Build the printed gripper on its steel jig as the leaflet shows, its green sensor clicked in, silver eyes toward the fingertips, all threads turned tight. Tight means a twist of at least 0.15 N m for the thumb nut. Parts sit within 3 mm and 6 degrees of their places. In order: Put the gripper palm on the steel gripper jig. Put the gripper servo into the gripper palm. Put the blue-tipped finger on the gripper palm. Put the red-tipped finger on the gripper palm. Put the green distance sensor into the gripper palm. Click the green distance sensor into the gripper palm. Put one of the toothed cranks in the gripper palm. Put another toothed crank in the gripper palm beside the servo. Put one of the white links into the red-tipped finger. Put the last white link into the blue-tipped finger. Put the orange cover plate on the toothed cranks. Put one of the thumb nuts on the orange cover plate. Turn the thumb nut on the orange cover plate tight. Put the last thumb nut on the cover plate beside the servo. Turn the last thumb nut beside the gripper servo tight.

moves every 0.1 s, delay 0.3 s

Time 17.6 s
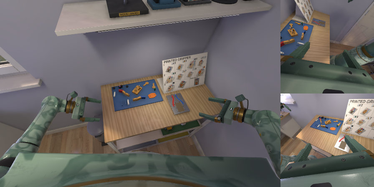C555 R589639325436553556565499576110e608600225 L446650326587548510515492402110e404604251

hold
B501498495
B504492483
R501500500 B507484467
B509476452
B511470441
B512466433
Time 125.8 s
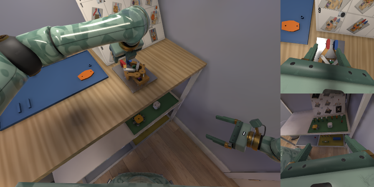C555 R588637298436553556565499576110e628572204 L482584357472586542582499557060e430544308

L471504495495467491500
L471505495496467490500
L472506495497468490500
L472507495498469490500
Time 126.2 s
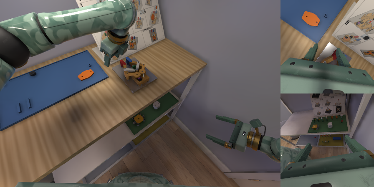C555 R588637298436553556565499576110e628572204 L468586354467593515540500592060e425537307

L472507495499468490500
L472508495500468490500
L472509495502469491500
L473509495503470491500
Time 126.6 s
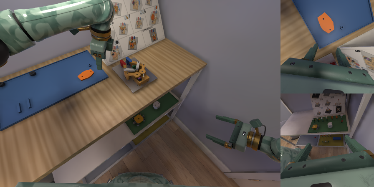C555 R588637298436553556565499576110e628572204 L458589353477597500499500600060e417536305

L475509496503471492500
L478510497503475493500
L481510497504480494500
L486509497503485496500
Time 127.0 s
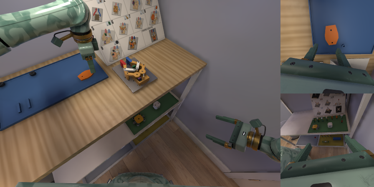C555 R588637298436553556565499576110e628572204 L446593351492600496455500589060e404537300

L491509498502490498500
L496507499501494499500
hold
L499500499
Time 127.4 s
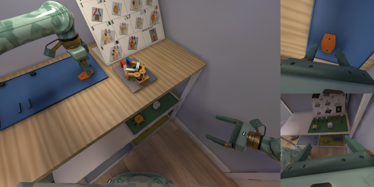C555 R588637298436553556565499576110e628572204 L439597350500600499432501574060e395540294

hold
hold
L500504500500501500500
L500509500500501501500
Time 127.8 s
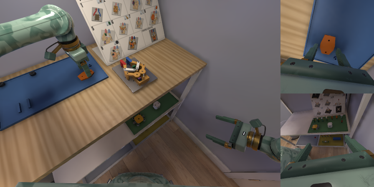C555 R588637298436553556565499576110e628572204 L439598350501600499430501571060e394541293

L500510500
L500508499
L500504499
L499501500501500500460
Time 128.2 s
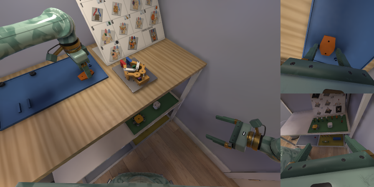C555 R588637298436553556565499576110e628572204 L439601350500600499430500572060e394542293

L500500500500500500460
L500499499500500500460
L500499499500500500490
L500498500500501500490
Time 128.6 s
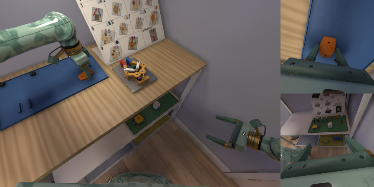C555 R588637298436553556565499576110e628572204 L438602350500600500430500572049e394543293

L503494500500502500490
L507488499500505500500
L513484498500510500500
L520482497500515500500
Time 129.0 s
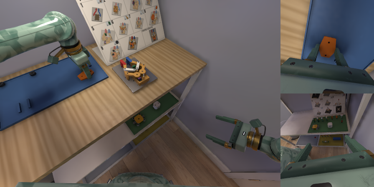C555 R588637298436553556565499576110e628572204 L439602350500600500431500573049e394543293

L528482496500520500500
L532482495500524500500
L535482495500527500500
L537484495500527500500
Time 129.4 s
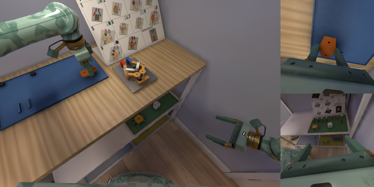C555 R588637298436553556565499576110e628572204 L445596349500600500444500583049e396540295

L537485495500527500500
L537486495499528499500
L537487495499528499500
L537489495500528500500
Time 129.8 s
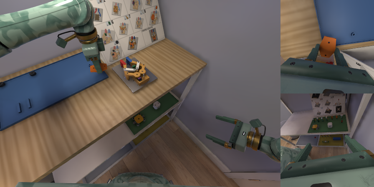C555 R588637298436553556565499576110e628572204 L460589347499600500480500598049e404538300

L537490495501528500500
L538491495500528500500
L537493495500528500500
L537494495500528499500
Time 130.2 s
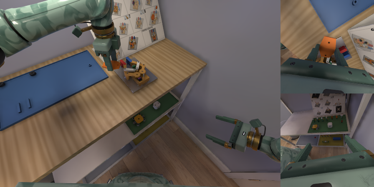C555 R588637298436553556565499576110e628572204 L478583345500600500527501596049e418537306

L535497495500526499500
L532500495501524500500e529510504
L526505496501520500500
L520508497500515500500
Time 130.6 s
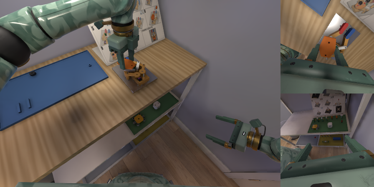C555 R588637298436553556565499576110e628572204 L492581343500600499559501581049e428537308

L513510498500509500500
L507510498500505499500
L502506499
L500502500
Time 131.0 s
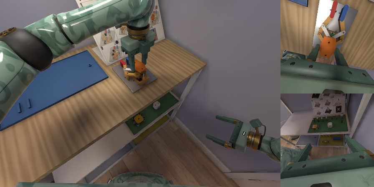C555 R588637298436553556565499576110e628572204 L502583342499600499579501562049e438541309

hold
hold
L499502499501501501500
L499504499502502501500
L499504500
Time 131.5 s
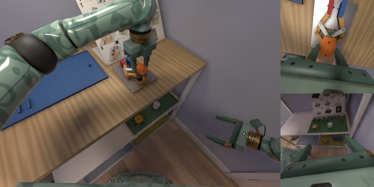C555 R588637298436553556565499576110e628572204 L503586341500600499580500560049e440544309

L500503500
L500504500
L500504499
L500505499
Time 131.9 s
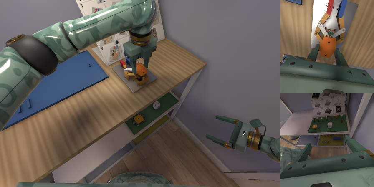C555 R588637298436553556565499576110e628572204 L503587341499600501581500558049e439545309

L500506500
L500507500
L500507499
hold
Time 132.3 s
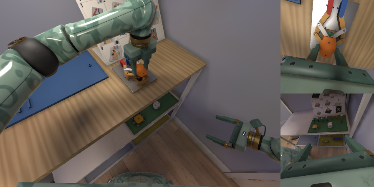C555 R588637298436553556565499576110e628572204 L503589341499600501581500558049e439546309

hold
hold
L499500500500500500510
L499500500500500500507
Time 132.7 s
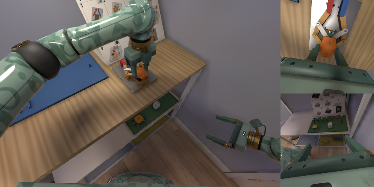C555 R588637298436553556565499576110e628572204 L503592341500600501581500559049e439548309

hold
L500498499
L499491499500499500500
L496483500500498500500
L488478501500492500500
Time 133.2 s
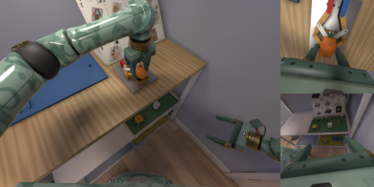C555 R588637298436553556565499576110e628572204 L503592341500600501581500559056e439548308

L478478501500486500478
L468481502500479500500
L461485502500475500500
L458489502499473500500
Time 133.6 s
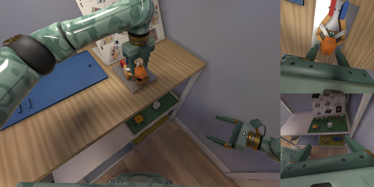C555 R588637298436553556565499576110e628572204 L499585342499600501576500565054e434541309

L457492502499472500500
L456495502500472500500
L456497502500472500500
L456498503499472500500
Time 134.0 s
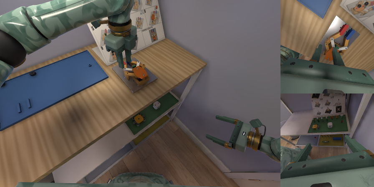C555 R588637298436553556565499576110e628572204 L486580343499600501552500585034e423536307

L457498503499472500500
L457499502500473500500
L457501502500473500500
L456501503499472500500
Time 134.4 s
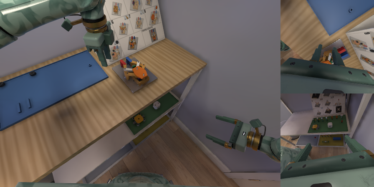C555 R588637298436553556565499576110e628572204 L467578344499600500513500599034e409533302

L457502503499472500500
L457503502500473500500
L457503502500473501500
L457503502500472500500
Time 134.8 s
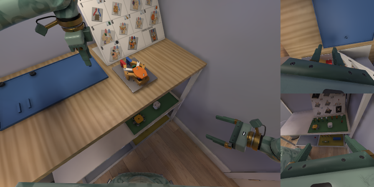C555 R588637298436553556565499576110e628572204 L449578345500600499473500596034e397531295

L457504503500472500500
L456506502500473500500
L457506502500473500500
L457506502500473500500
